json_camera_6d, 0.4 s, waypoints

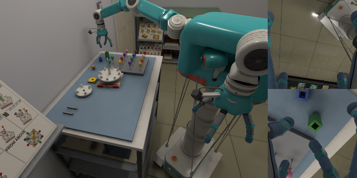R -236 -359 1184, 4 77 64, 48 -58 66, 31, tips 0 -43 123, 68 0 123, 0 2 120, -67 0 123. L 240 94 415, 4 76 64, -70 -44 57, 126, tips 0 73 123, 73 0 123, 0 -73 123, -73 0 123. Base. Camera 1473, -4 -76 -64
{"right": {"position": [-0.236, -0.359, 1.184], "rotation": [-0.874, -0.279, 0.398, 0.484, -0.576, 0.659], "gripper": 0.031, "thumb": [0.000, -0.043, 0.123], "index": [0.068, 0.000, 0.123], "middle": [0.000, 0.002, 0.120], "ring": [-0.067, 0.000, 0.123]}, "left": {"position": [0.240, 0.094, 0.415], "rotation": [-0.715, 0.471, -0.516, -0.698, -0.441, 0.565], "gripper": 0.126, "thumb": [0.000, 0.073, 0.123], "index": [0.073, 0.000, 0.123], "middle": [0.000, -0.073, 0.123], "ring": [-0.073, 0.000, 0.123]}, "base": [0.000, 0.000, 0.000]}

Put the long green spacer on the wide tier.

{"right": {"position": [-0.236, -0.359, 1.191], "rotation": [-0.872, -0.289, 0.395, 0.488, -0.574, 0.658], "gripper": 0.031, "thumb": [0.000, -0.043, 0.123], "index": [0.068, 0.000, 0.123], "middle": [0.000, 0.002, 0.120], "ring": [-0.067, 0.000, 0.123]}, "left": {"position": [0.240, 0.094, 0.415], "rotation": [-0.715, 0.472, -0.515, -0.698, -0.440, 0.565], "gripper": 0.126, "thumb": [0.000, 0.073, 0.123], "index": [0.073, 0.000, 0.123], "middle": [0.000, -0.073, 0.123], "ring": [-0.073, 0.000, 0.123]}, "base": [0.000, 0.000, 0.000]}
